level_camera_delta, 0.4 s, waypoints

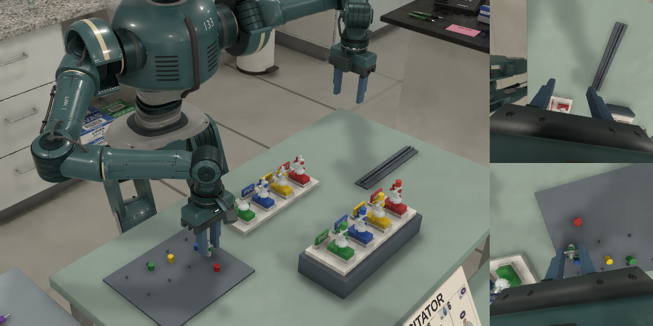R -64 913 1067, 0 100 0, -68 0 -73, 26. L 277 759 1488, 0 100 -1, 73 0 -68, 60. Base. Camera 946, 1 55 84, 100 -1 0

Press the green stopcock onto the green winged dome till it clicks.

R501481503500502500490 L499500500501500500500 B499500500
